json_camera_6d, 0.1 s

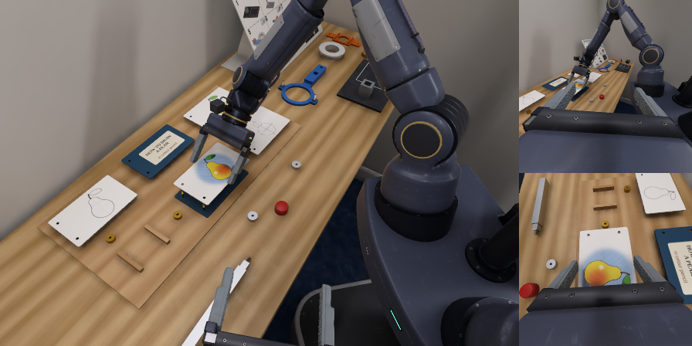R -113 -12 868, -42 89 18, -83 -46 32, 104. L 20 142 442, 15 -66 74, 99 16 -6, 110. Base. Camera 731, 4 -63 -77
{"right": {"position": [-0.113, -0.012, 0.868], "rotation": [-0.370, 0.012, -0.929, -0.829, -0.456, 0.324], "gripper": 0.104}, "left": {"position": [0.020, 0.142, 0.442], "rotation": [0.076, -0.736, -0.673, 0.985, 0.159, -0.063], "gripper": 0.110}, "base": [0.000, 0.000, 0.000]}

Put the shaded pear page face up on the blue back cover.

{"right": {"position": [-0.097, -0.026, 0.885], "rotation": [-0.370, 0.012, -0.929, -0.829, -0.456, 0.324], "gripper": 0.094}, "left": {"position": [0.020, 0.142, 0.443], "rotation": [0.077, -0.736, -0.673, 0.985, 0.159, -0.062], "gripper": 0.110}, "base": [0.000, 0.000, 0.000]}
